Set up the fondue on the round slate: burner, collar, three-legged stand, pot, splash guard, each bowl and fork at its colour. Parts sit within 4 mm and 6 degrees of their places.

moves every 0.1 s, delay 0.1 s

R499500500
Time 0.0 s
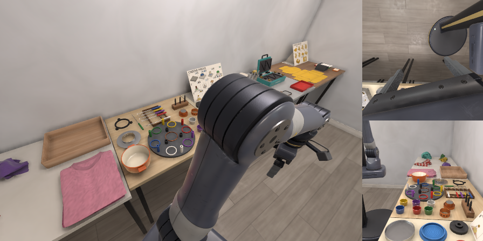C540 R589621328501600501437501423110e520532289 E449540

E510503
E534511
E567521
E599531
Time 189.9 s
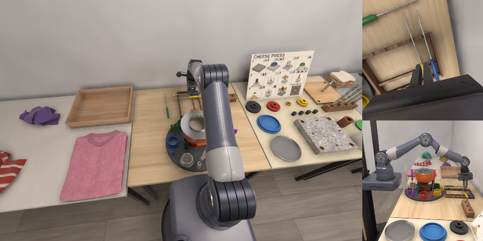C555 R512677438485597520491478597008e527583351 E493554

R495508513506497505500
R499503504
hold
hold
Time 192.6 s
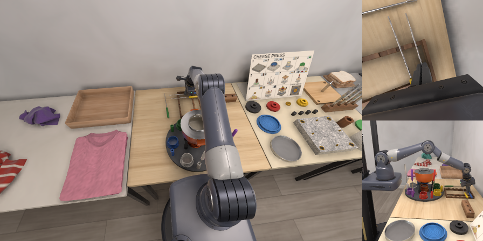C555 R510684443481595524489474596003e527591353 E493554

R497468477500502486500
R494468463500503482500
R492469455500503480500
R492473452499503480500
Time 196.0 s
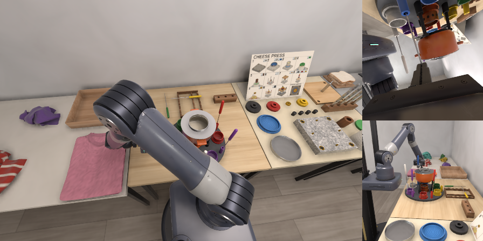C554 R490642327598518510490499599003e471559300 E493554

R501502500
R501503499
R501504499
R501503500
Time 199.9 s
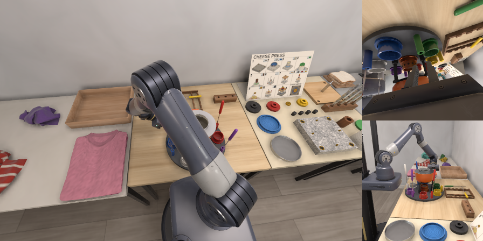C554 R494665369567573509491496600024e491559322 E493554

R523510547499499519500
R525510547499498520500
R525510546499498520500
R524510546500498519500
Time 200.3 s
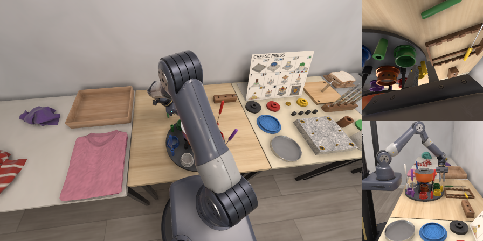C554 R504670390543590509490495599024e506559332 E493554

R524510545500498519500
R524509545499499519500
R525509545499499519500
R524508544500498518500
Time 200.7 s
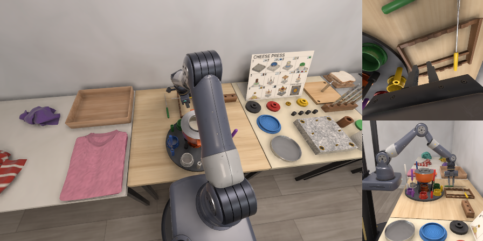C554 R515675410516598508490493599024e520567342 E493554

R524508543500498517500
R522507539499499515500
R521507536499499514500
R516505528500499511500
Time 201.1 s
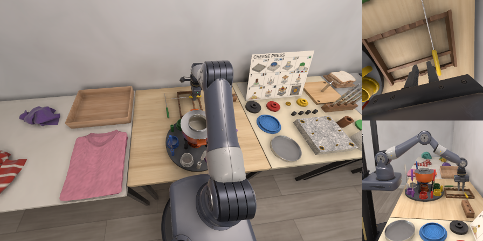C555 R526678431489599507490492599024e533583351 E493554

R512503520501500508500
R506500511501500505500
hold
hold
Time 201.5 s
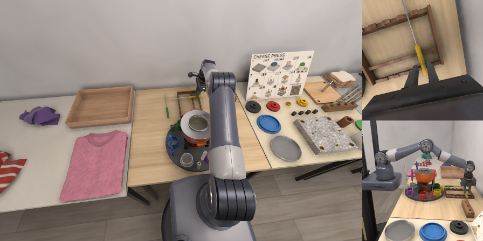C555 R529679436481598508490490599024e537591353 E493554

hold
hold
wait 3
R498506499
R496514498499499500500
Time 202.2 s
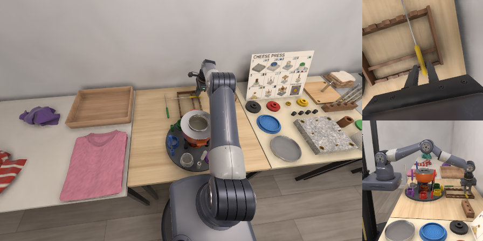C554 R529680436481598508490490599024e537591354 E493554

R496516499
R498514500
R499509500
R499505499
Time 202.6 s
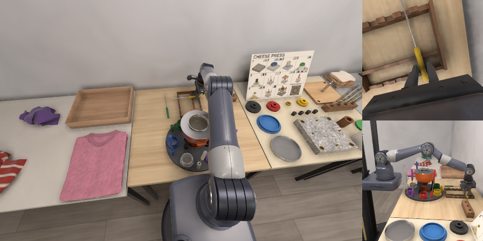C555 R527686436481598507489491599024e536596355 E493554

R499501499
hold
R500499499501500500476
hold
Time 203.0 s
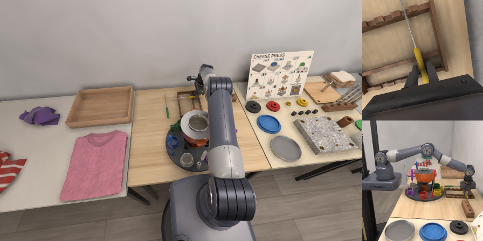C555 R527687436481598507489490599017e536596355 E493554

R500499499500500500500
hold
hold
hold
R500486497500500496500
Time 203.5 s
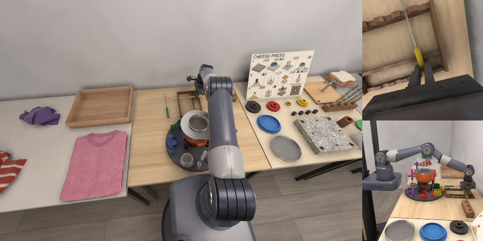C555 R527687436481598507489491599012e536596355 E493554

R500471493501501491500
R500459487502501485500
R500456482502501480500
R499451479502501476500
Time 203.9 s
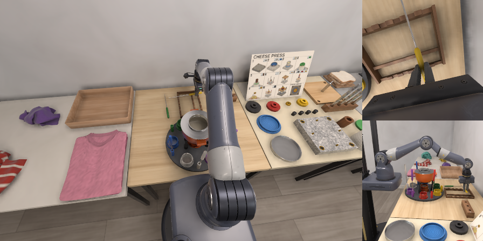C555 R527672432502600509488491599012e530579349 E493554

R499449475502502473500
R499449472502502471500
R498450470502502470500
R498452468502502470500
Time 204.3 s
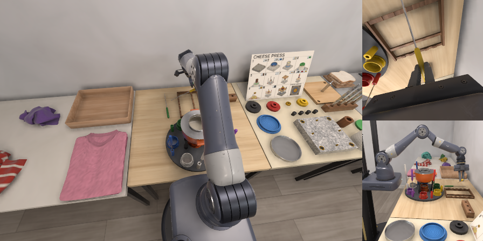C554 R526651420542590512488493599012e518563338 E493554

R497456466502502470500
R497462466502502470500
R496465465502502470500
R497470466502502471500
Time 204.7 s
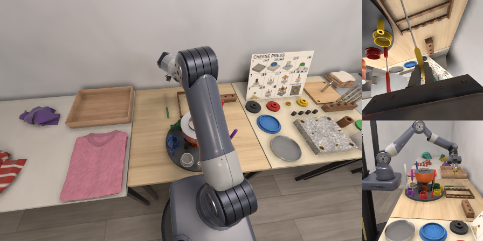C554 R524634406576564513488495599012e508556330 E493554

R497473466502502471500
R496478467502502473500
R496482468501502476500
R498489471500501482500
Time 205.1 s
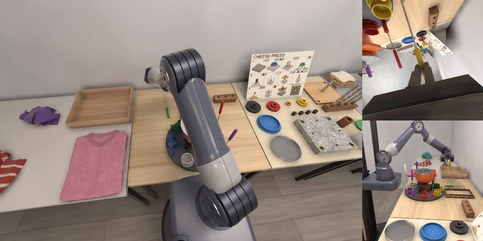C554 R522624390596525511489498599012e500557327 E493554

R499494475500501488500
R500497484500501494500
hold
hold
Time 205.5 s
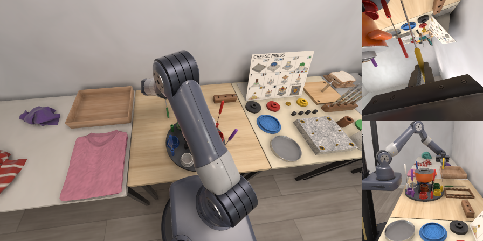C554 R521623385598517511489499599012e497557325 E493554

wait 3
R502500499
hold
R502500499
hold
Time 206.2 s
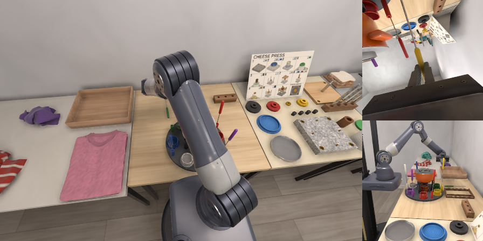C554 R522623385598518510490499599012e497557325 E493554

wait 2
R501500499
R501501499
R501502499
R501503499
hold
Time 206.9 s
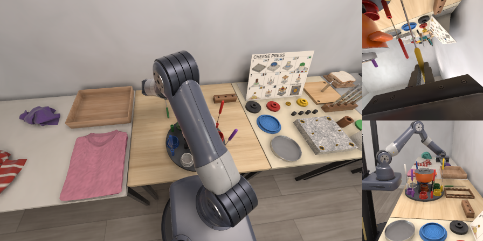C554 R522624385598518510490499599012e497557326 E493554

R501501499
R501501499
R501502499
R501503499
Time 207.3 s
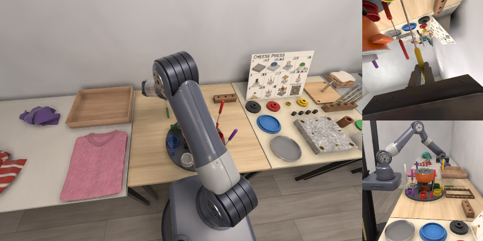C554 R522625385598518510490499599012e497558326 E493554

R502504499
R502503499
hold
hold
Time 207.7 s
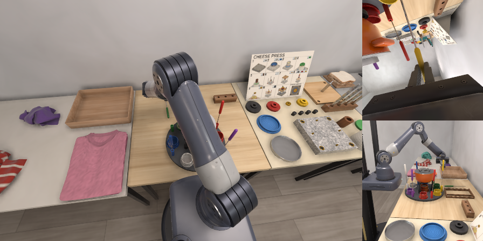C554 R522627385598518510490499599012e497559326 E493554

R501511499
R501523499
R501525500
R501520499
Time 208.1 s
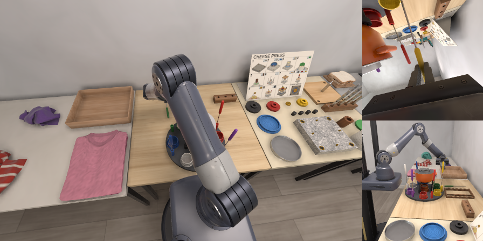C554 R522634385598517510490499599012e495563329 E493554

R501513499
R501506499
hold
R501500499
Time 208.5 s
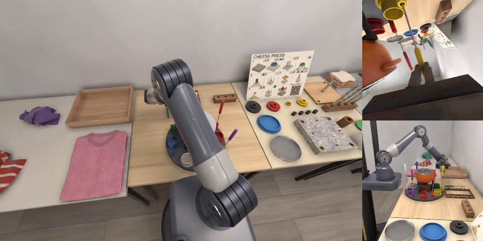C554 R522638385598518511489499599012e494565331 E493554

hold
hold
R501499499500500500522
hold
hold
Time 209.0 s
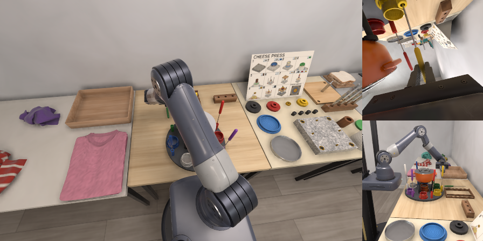C554 R522638385598518510489499599024e494566331 E493554

hold
hold
hold
hold
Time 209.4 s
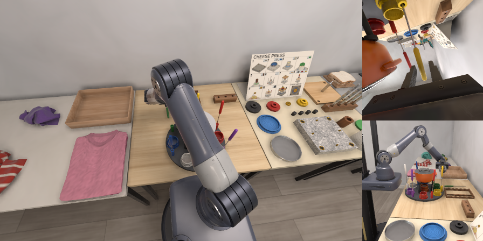C554 R522638385598518510489499599034e494566331 E493554

hold
hold
R491499499498497501500
R481499499496494503500
R476502501493491506500
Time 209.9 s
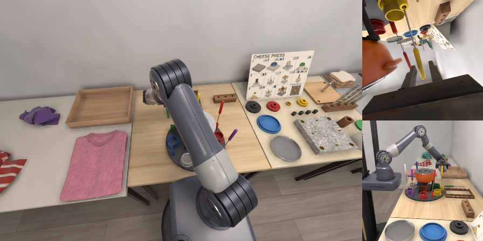C554 R518638385597520514485502599034e492565329 E493554

R475507504490487508500
R476512508487483510500
R478516511485481511490
R479519513484480512500
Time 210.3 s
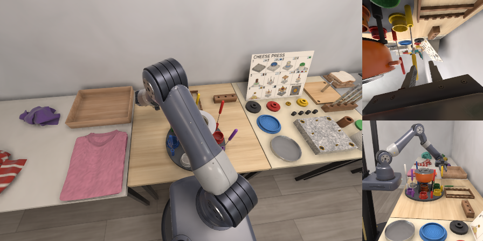C554 R506644389586540533458518589029e490561324 E493554

R480521514484480512500
R480523515484479512500
R481524514484479512500
R482524514484479513500
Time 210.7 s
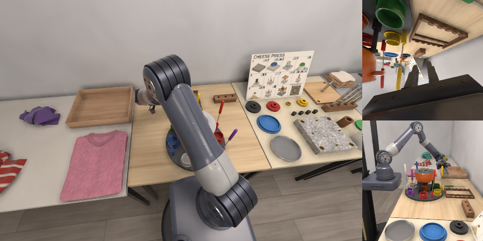C554 R498653395567560544432526569024e492558323 E493554

R482525514484480513500
R483525513483480512500
R482526512483479512500
R484525510484479513500
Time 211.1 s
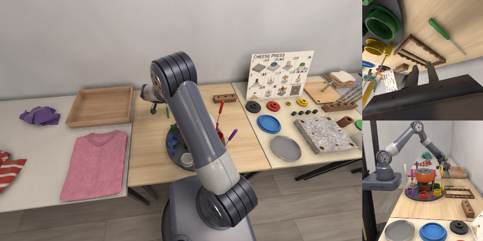C554 R489665402541581543411525537024e497558326 E493554

R484524509485480513500
R485524508485480512500
R486522507486481511500
R487520507487482510500
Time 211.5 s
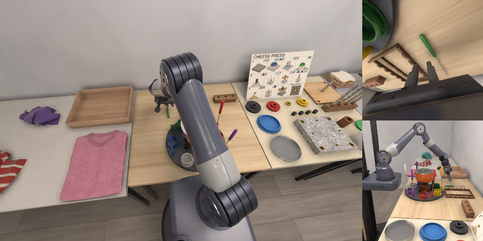C554 R482675406514594531401513505024e501562332 E493554

R489518505489484509500
R491515503491487508500
R494511502493491506500
R497505501496495503500
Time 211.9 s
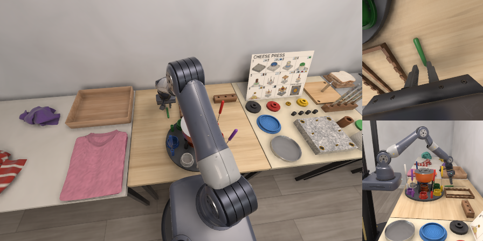C554 R478682408498598519401501485024e504569338 E493554

hold
R500499499
hold
R500500500
R500505500
